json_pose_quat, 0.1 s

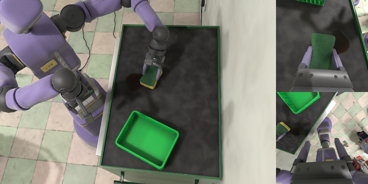R 378 2 1199, 0 0 -100, 0 -100 0, 68. L 359 287 1011, 26 -56 -78, -91 -41 -1, 51. Camera 771 26 1950, -38 17 -91, 62 78 -11
{"right": {"position": [0.378, 0.002, 1.199], "rotation": [0.001, 1.000, 0.000, -0.001], "gripper": 0.068}, "left": {"position": [0.359, 0.287, 1.011], "rotation": [0.175, 0.794, -0.512, 0.278], "gripper": 0.051}}

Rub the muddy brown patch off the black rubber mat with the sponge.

{"right": {"rotation": [0.000, 1.000, 0.000, 0.000]}, "left": {"position": [0.356, 0.283, 1.010], "rotation": [0.185, 0.786, -0.522, 0.275], "gripper": 0.050}}
